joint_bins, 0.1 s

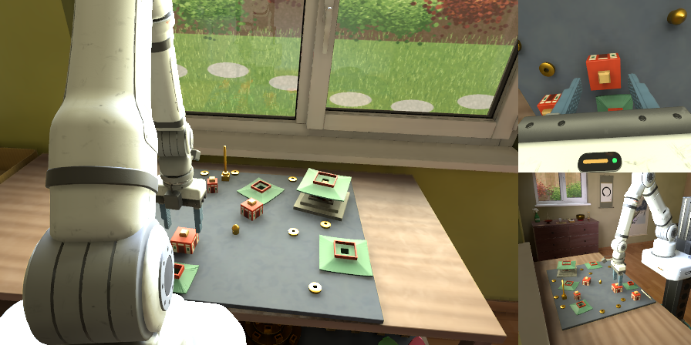R joints -9 34 131 0 16 13, 445 63 80, 0 0 -100, -7 -100 0, 65. Torso joints 486. Base. Camera -159 -167 600, 86 7 -51, 10 -99 2

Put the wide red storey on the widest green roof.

128 134 127 128 123 128 151 128 128 128 128
